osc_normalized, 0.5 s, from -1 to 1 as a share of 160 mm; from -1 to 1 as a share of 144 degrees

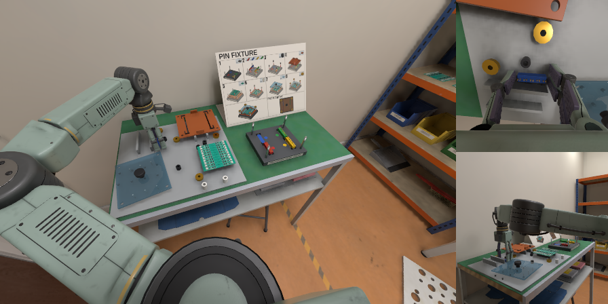R 769 166 28, 0 0 -100, -96 -26 0, 62. Base. Camera 233 -15 503, 66 -13 -74, -19 -98 0

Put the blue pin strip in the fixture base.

[0.000, -0.001, -0.003, 0.000, 0.000, 0.000, 0.16, 0.000, 0.000, 0.000]
